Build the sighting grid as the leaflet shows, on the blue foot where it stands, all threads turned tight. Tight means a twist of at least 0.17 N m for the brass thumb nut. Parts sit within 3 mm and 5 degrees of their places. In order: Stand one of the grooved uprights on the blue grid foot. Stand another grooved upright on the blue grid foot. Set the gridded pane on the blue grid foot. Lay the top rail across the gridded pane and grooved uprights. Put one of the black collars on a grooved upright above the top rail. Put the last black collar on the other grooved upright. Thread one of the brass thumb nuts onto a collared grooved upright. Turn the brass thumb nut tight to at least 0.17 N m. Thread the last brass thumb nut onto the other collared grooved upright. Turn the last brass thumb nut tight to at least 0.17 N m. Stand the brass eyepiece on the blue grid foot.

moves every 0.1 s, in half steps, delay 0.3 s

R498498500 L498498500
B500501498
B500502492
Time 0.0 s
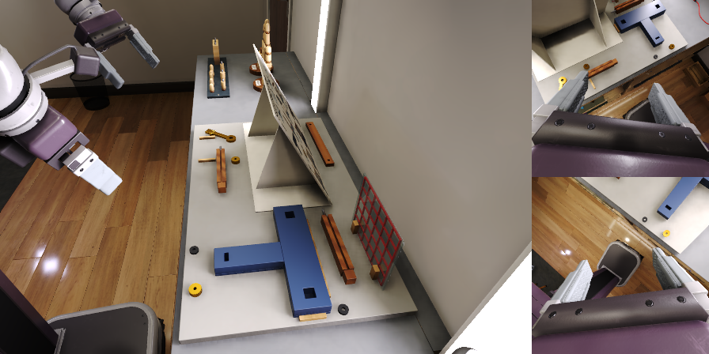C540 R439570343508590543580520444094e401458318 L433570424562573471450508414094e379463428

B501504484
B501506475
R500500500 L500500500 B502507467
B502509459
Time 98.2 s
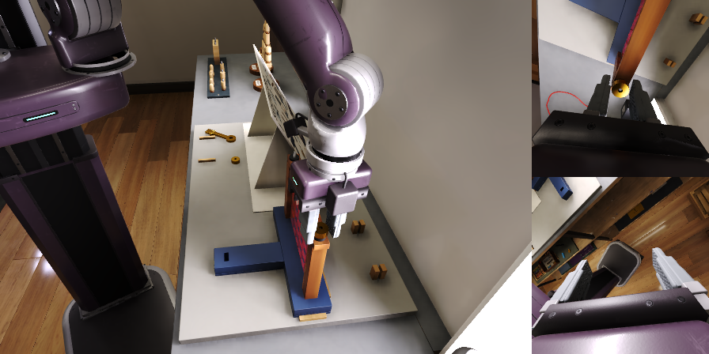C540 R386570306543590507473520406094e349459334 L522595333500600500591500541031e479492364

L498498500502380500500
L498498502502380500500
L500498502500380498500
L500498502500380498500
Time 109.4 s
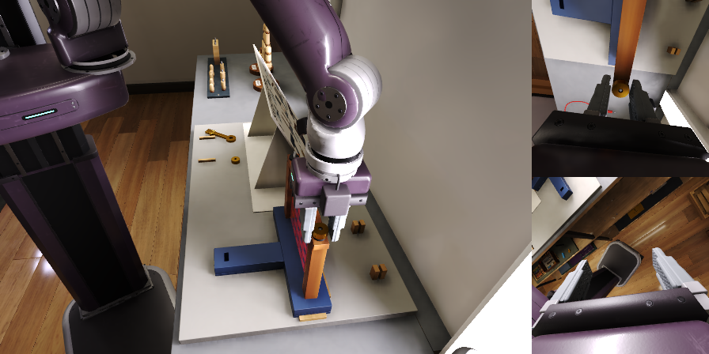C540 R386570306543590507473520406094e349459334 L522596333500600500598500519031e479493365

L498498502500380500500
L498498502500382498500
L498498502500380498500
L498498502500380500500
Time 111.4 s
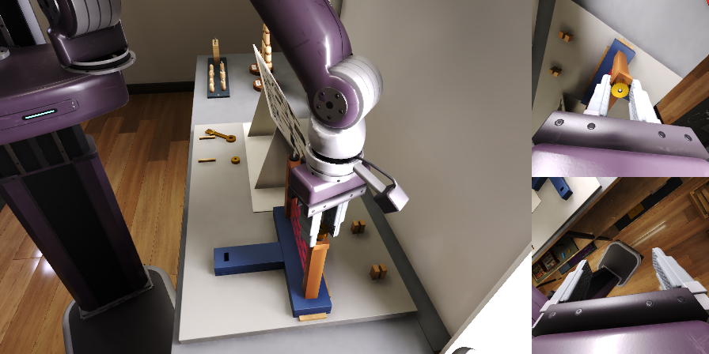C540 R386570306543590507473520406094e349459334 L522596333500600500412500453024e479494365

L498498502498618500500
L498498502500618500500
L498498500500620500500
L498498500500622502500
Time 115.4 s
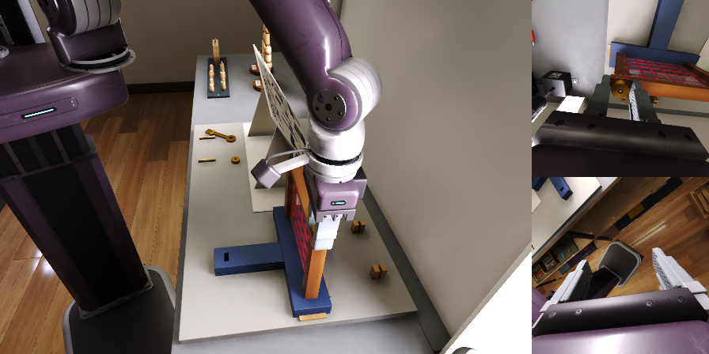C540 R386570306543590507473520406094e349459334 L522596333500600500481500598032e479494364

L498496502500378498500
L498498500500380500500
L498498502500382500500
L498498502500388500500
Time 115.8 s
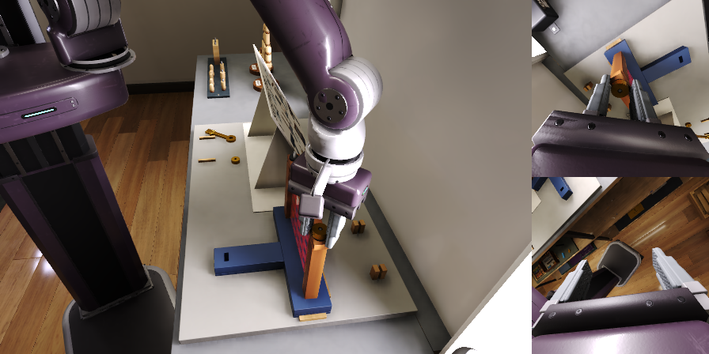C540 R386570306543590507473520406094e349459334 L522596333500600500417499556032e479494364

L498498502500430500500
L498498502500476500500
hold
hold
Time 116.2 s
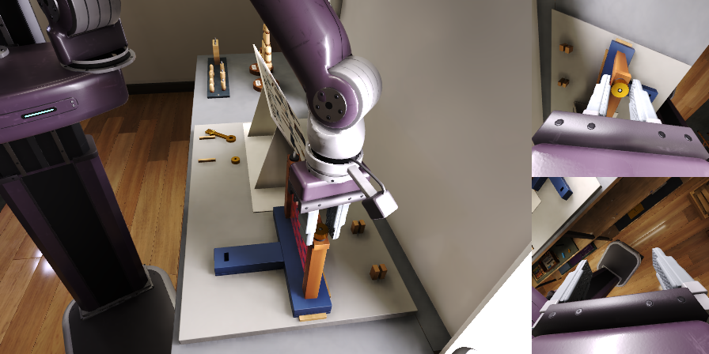C540 R386570306543590507473520406094e349459334 L522596333500600500408500462032e479493364

L498498500500548500486
L498498500500594500500
L498498502500612500500
L498498502500614500500
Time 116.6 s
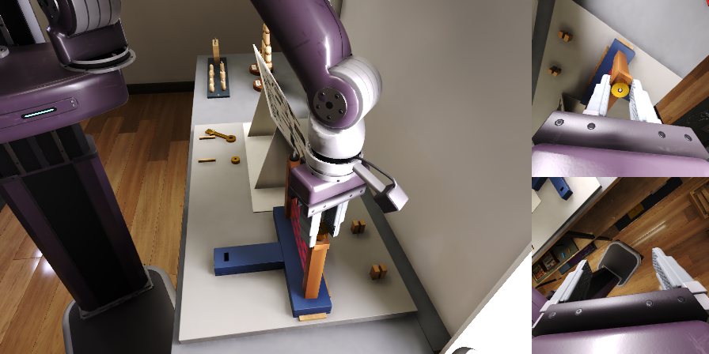C540 R386570306543590507473520406094e349459334 L522596333500600500412500452032e479493365

L498498502498614500492
L498498502498614500500
L498498502498614500500
L498498500500614500500
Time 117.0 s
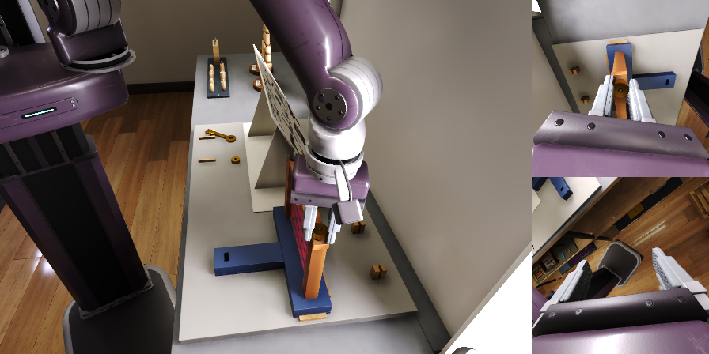C540 R386570306543590507473520406094e349459334 L522596333500600501403500526023e479494364

L498498500500612502500
L498498502500614502500
L498498502498614500500
L498498502498614500500
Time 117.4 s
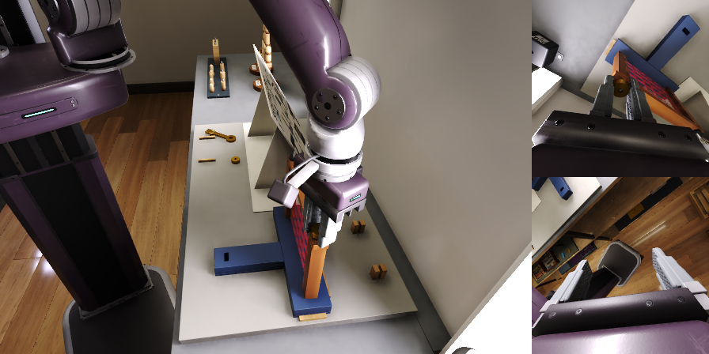C540 R386570306543590507473520406094e349459334 L522596333500600501455500589023e479494364

L498498502500614502500
L498500500500614502500
L498500500500614500500
L496498501498612500500
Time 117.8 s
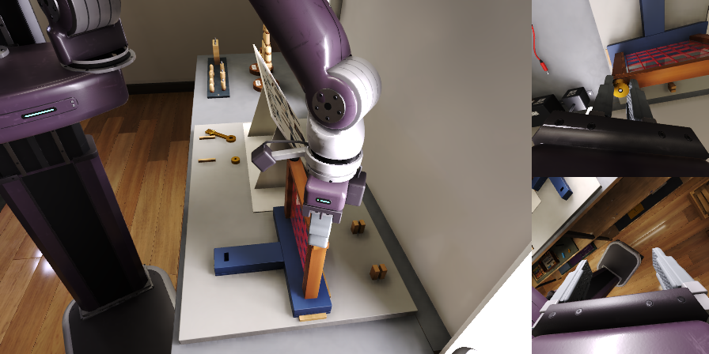C540 R386570306543590507473520406094e349459334 L522596333500600500538500592023e479494364

L496498501498612502500
L498500502500614502500
L498500502500612502500
L498500502500614502500
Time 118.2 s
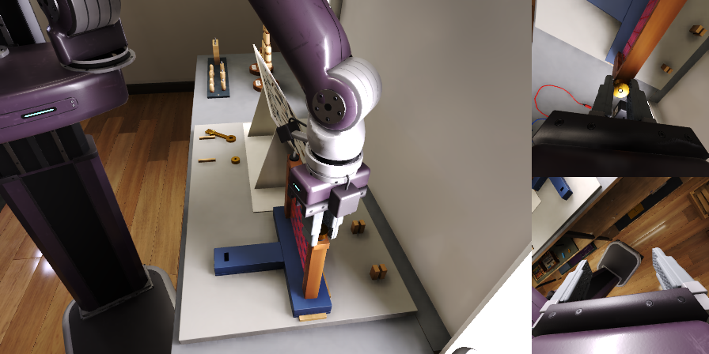C540 R386570306543590507473520406094e349459334 L522596333500600501591499542023e479494364

L496500501500614502500
L496500501500612500500
L498500502500614500500
L498500502500608502500
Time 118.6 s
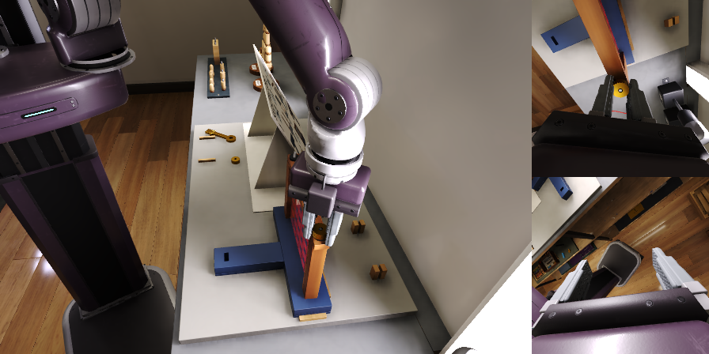C540 R386570306543590507473520406094e349459334 L522596333500600500587500450023e479494364

L498500502500584502500
L500498502500474498500
hold
hold
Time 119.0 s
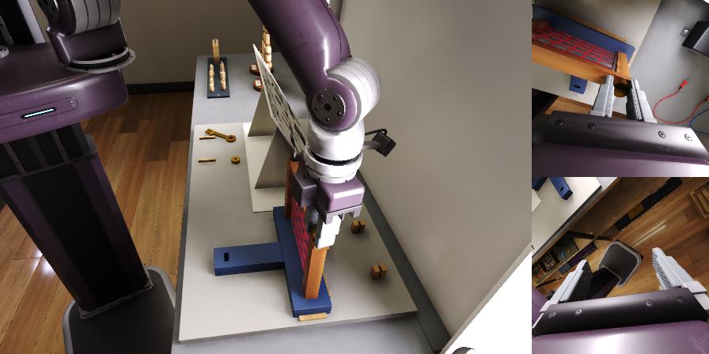C540 R386570306543590507473520406094e349459334 L522596333500600500522500403024e479494364

hold
hold
L498498502500508500490
L498498502500516500500
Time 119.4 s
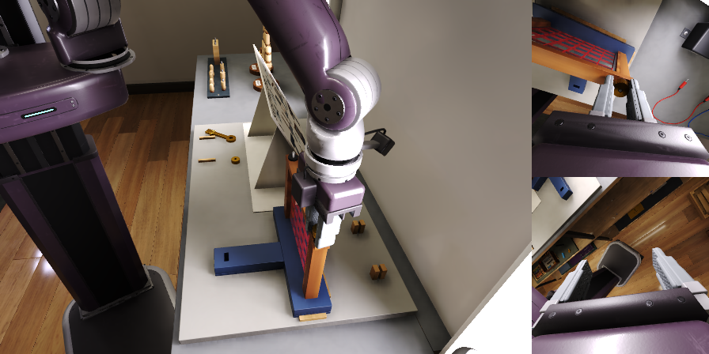C540 R386570306543590507473520406094e349459334 L522596333500600500533500406023e479494364

L498498502500520500500
L498498502500522500500
hold
L498498502500506500500
hold
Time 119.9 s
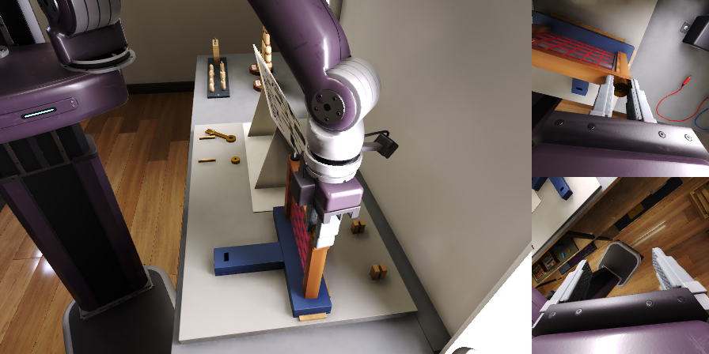C540 R386570306543590507473520406094e349459334 L522596333500600500524500403023e479494364

hold
L500498502500502500520
hold
hold
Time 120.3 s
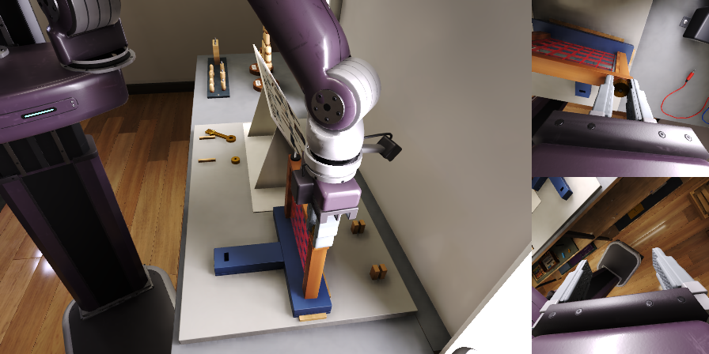C540 R386570306543590507473520406094e349459334 L522596333500600500519500402023e479494364

hold
L498492500
L496484499
L493476505500498500500
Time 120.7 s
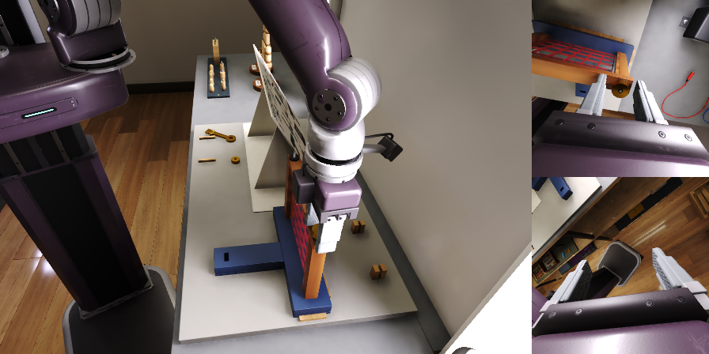C540 R386570306543590507473520406094e349459334 L522596333500600500518500402043e479494364

L488470510500492500500
L476470522500482500500
L462478536500470500500
L447496554500456500500
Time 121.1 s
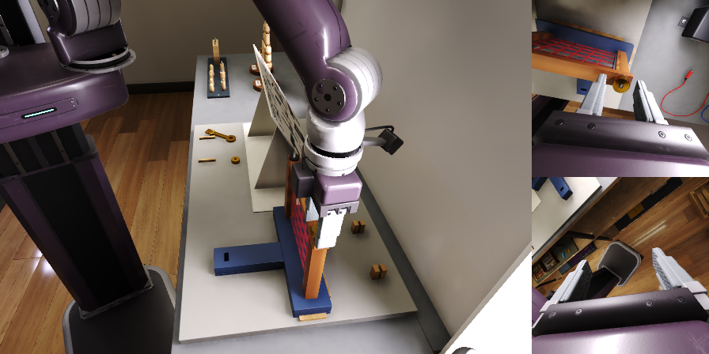C540 R386570306543590507473520406094e349459334 L522593334500600500519500402043e478492365

L434514568500444500500
L430528578502436500500
L436536583502434502500
L443538588500434502500
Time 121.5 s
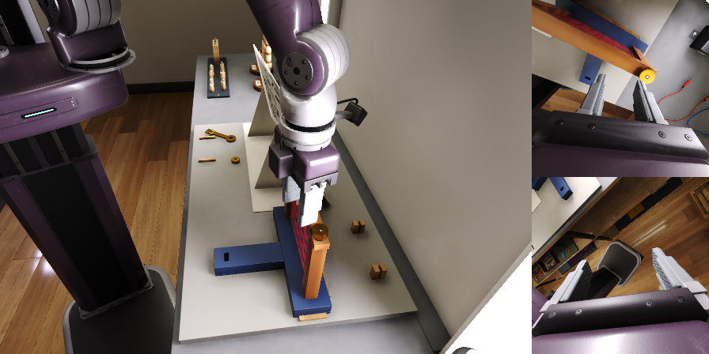C540 R386570306543590507473520406094e349459334 L513590342501600500544500410043e473484369

L450540593500432500500
L454540594502432500500
L458540596502430500500
L462538597502432500500
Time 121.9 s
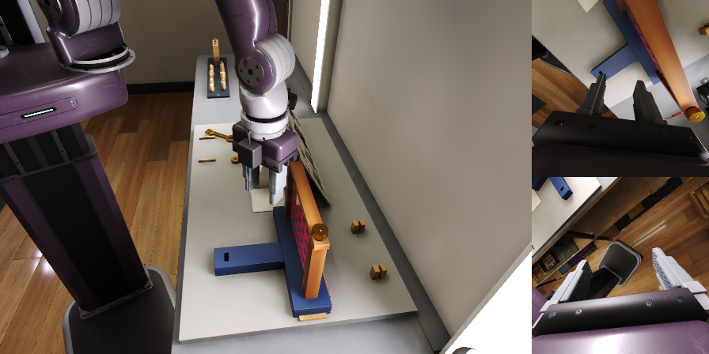C540 R386570306543590507473520406094e349459334 L501597358500600500578500437043e471480376

L463538599502432500500
L467538600500432500500
L471538601500430500500
L477538602500430500500
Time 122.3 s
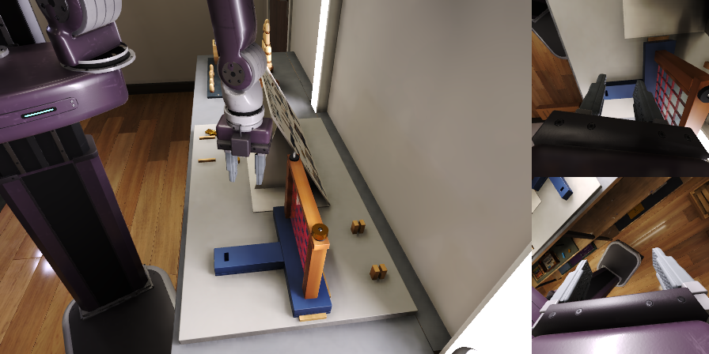C540 R386570306543590507473520406094e349459334 L491607381500600500600500491043e474482386

L481538602500432500500e528536588
L483538603500434500500e525538595
L485538603502434500500e514538600
L487536601502434498500
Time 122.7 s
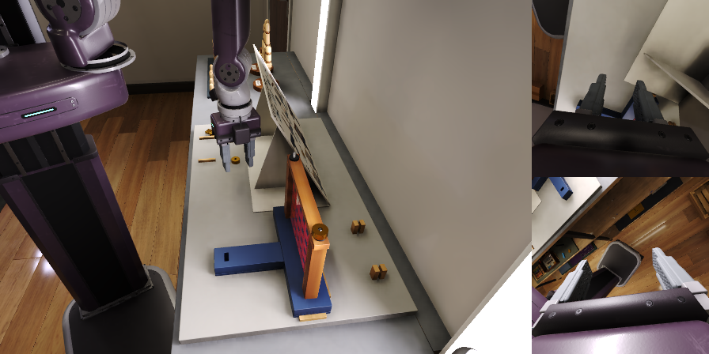C540 R386570306543590507473520406094e349459334 L486616403500600500591500542043e479488401

L488536599502436498500
L490532587502442500500
L492526574502452500500
L495518556502464498500
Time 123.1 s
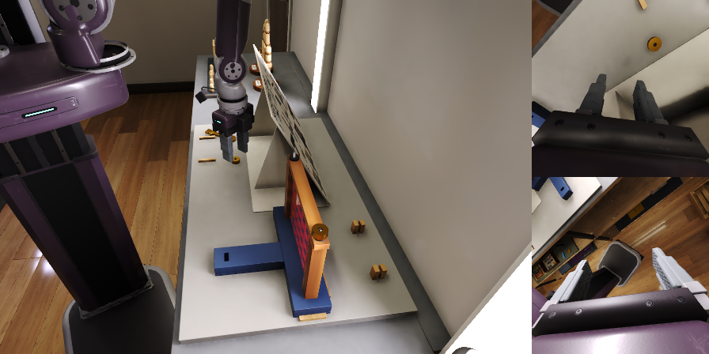C540 R386570306543590507473520406094e349459334 L482624425500600499559501581043e482496423

L496512538502476498500
L498506522502486500500
L501502508
hold
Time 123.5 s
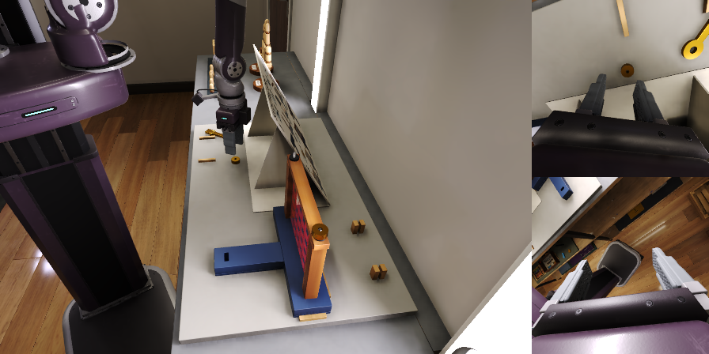C540 R386570306543590507473520406094e349459334 L480630440500600499530501595043e478502438

hold
hold
hold
hold
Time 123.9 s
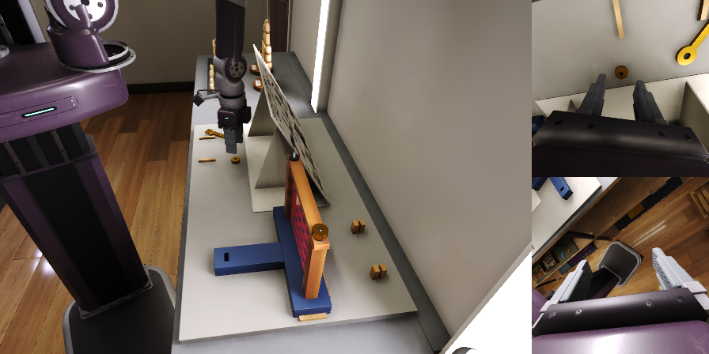C540 R386570306543590507473520406094e349459334 L480631442500600500526500597043e478503440

L500498498
hold
hold
hold
Re496510513 L498510500
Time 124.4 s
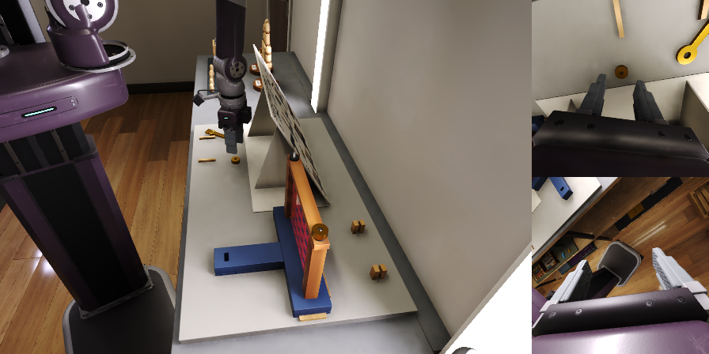C540 R386570306543590507473520406094e349459334 L480631442500600500526500597043e478503440

L498524502
L496538501
L497546504
L496544501
L498534500
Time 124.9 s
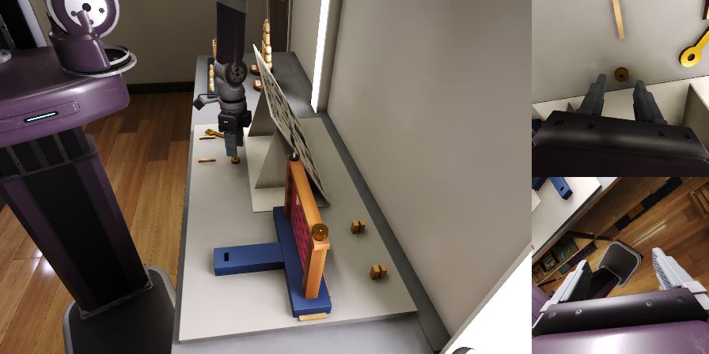C540 R386570306543590506473520406094e349460336 L480634442500600500526500597043e478506440

L498520498
L498508498
hold
L498500500
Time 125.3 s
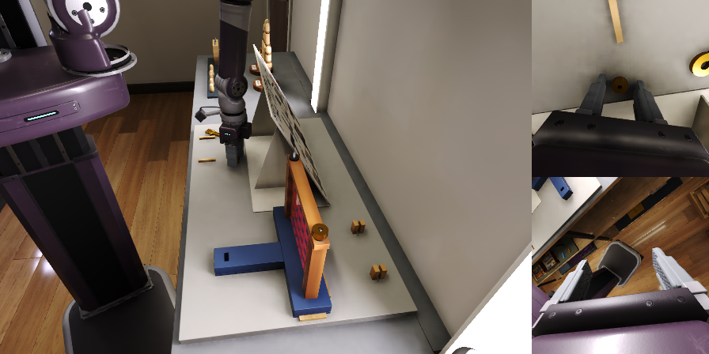C540 R386570306543590507473520406094e349460336 L480643442500600500526500597043e480515442

L498500500500500500487
hold
hold
L498500498500500500500
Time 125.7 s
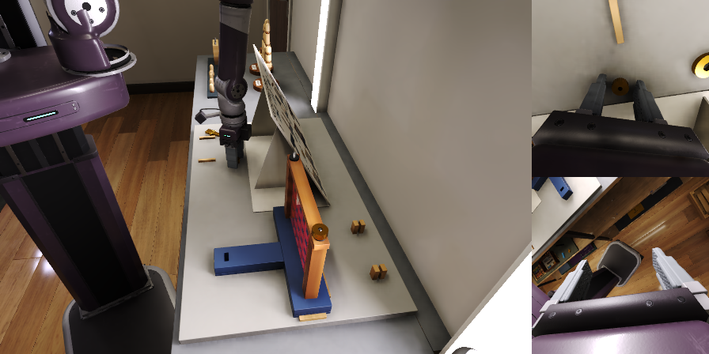C540 R386570306543590507473520406094e349460336 L480644442500600500526500597043e480517442

L498500498500500500482
hold
hold
hold
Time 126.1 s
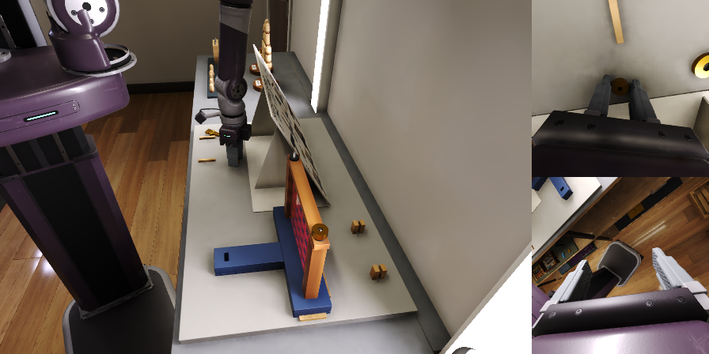C540 R386570306543590507473520406094e349460336 L480644442500600500526500597023e480517442

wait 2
L498496500
L498488500
L496474497500498500500
L493462491500494498500
L488452476500486498500
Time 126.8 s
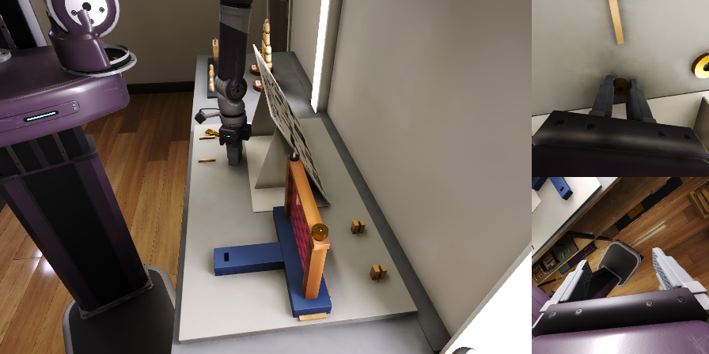C540 R386570306543590507473520406094e349460336 L480643442500600500526500597023e480516442

L481446458498476498500
L474448435496462499500
L471452416496452501500
L473460404497444504500
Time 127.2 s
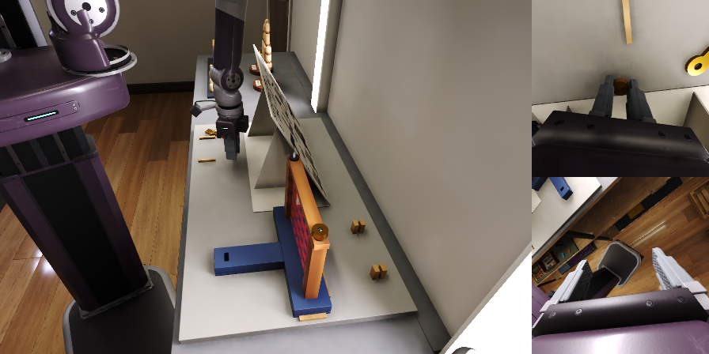C540 R386570306543590506473520406094e349460336 L478635439501600501518499598023e479509440

L476464397499438506500
L477464391502432511500
L481464392504430513500
L485462396508434511500
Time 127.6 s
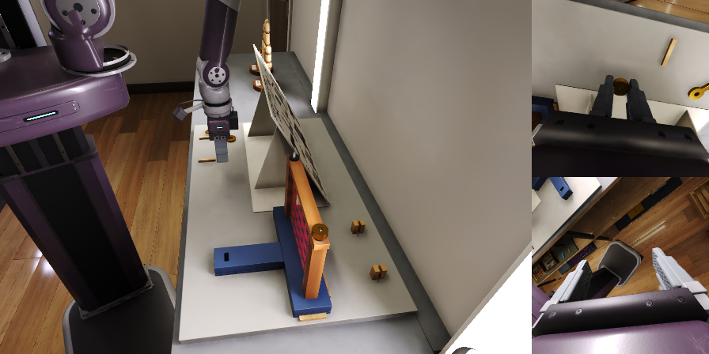C540 R386570306543590506473520406094e349460336 L474626423501600500487500599023e480499426

L488460403510438512500
L496458416509446510500
L505458434509456510500
L512454439509460508500
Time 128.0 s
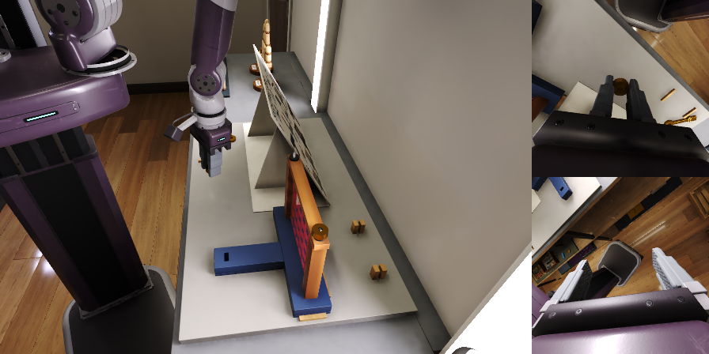C540 R386570306543590506473520406094e349460336 L470618400493600503441493581023e480492398

L523448437510450504500
L539438437512438500500
L559434451513426496500
L574440470510416491500
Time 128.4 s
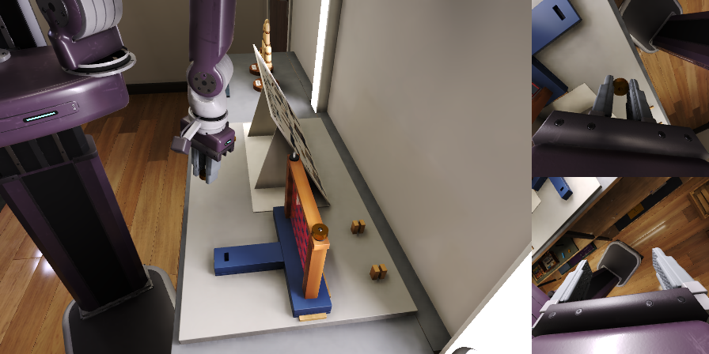C540 R386570306543590507473520406094e349460336 L470609384485599506418484554023e480483379

L589450490508410487500
L600462508507410485500
L601474527503414482500
L592482542501422482500
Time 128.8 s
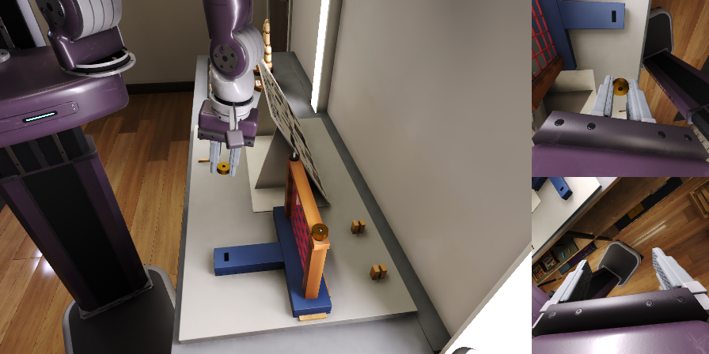C540 R386570306543590507473520406094e349460336 L484595373484599505401485495023e473473379

L576486545501436484500
L560490540502450486500
L541494531502464490500
L525496522501478494500
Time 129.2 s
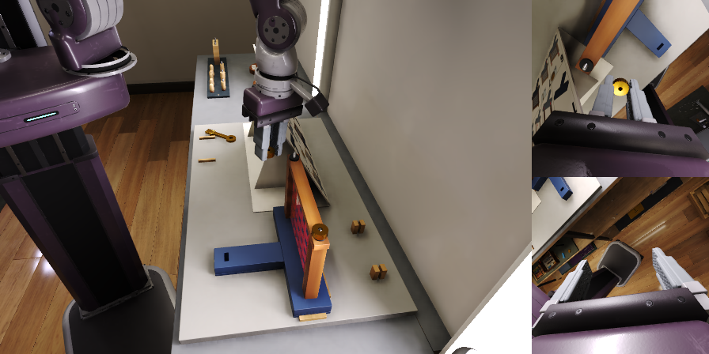C540 R386570306543590507473520406094e349460336 L505590379494600500421495439023e475472388

L510496512
L501498504500498498500
L498498500
hold
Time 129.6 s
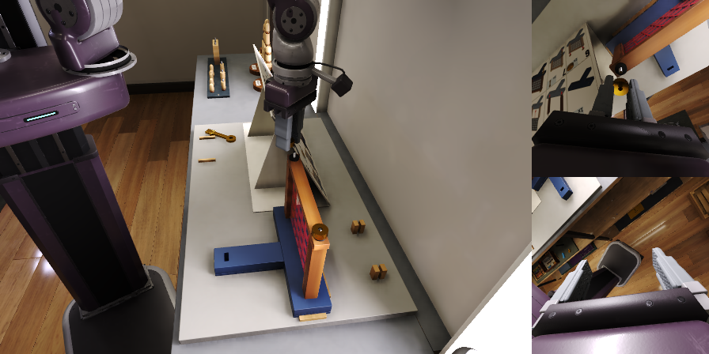C540 R386570306543590507473520406094e349460336 L513589385500600500438500422023e477472393

hold
hold
hold
L496498501
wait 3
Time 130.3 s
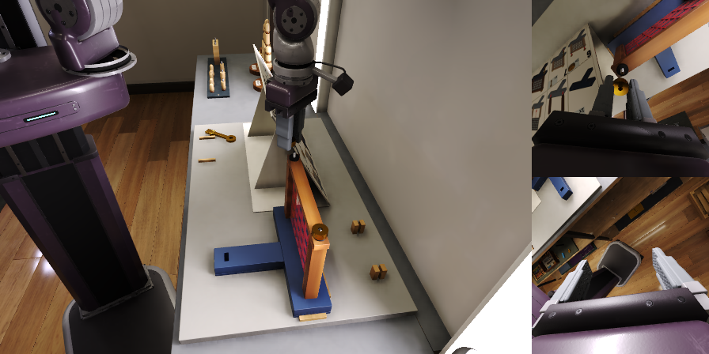C540 R386570306543590507473520406094e349460336 L513589385500600500438500422023e477472393

hold
L500498498
L503500496
L505500495
L507500495
L507500495
